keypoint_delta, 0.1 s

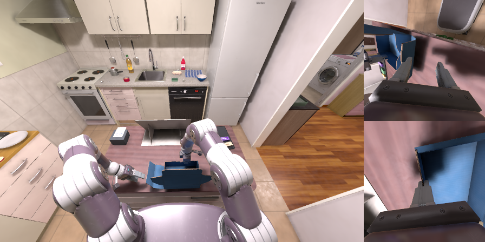R 32 806 427, 1 100 0, 3 0 -100, 2. L -270 793 310, 66 75 2, -75 66 -2, 62. Base. Camera 1753, 0 69 73, 100 0 0

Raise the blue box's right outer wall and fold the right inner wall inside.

R500501500500500495500500504 L504502500502499500501498500 B500500500
